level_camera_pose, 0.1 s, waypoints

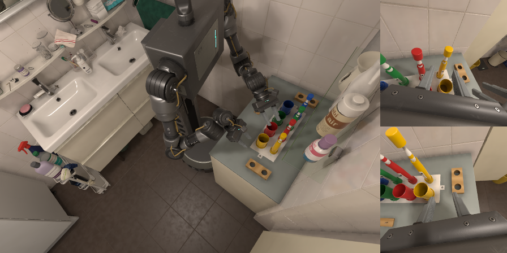R 146 936 385, 56 77 -32, -49 0 -87, 42. L 273 863 454, 37 58 -73, -89 0 -45, 42. Base. Camera 1093, -14 88 46, 99 16 0
R537734346556577468451500413042 L568716363537558427411500455042 B500500500

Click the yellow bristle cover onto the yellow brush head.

done
